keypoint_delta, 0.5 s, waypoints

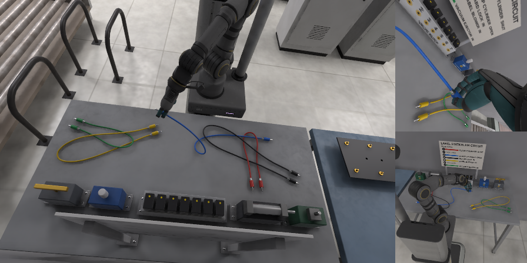R -61 631 458, -29 95 14, -42 0 -91, 10, tips 12 28 104, 19 50 105, 5 51 105. Base. Camera 825, 9 85 52, 99 -11 0

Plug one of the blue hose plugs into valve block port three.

R543535462492504444526503460t502518493i498489496m499492496 B500500500
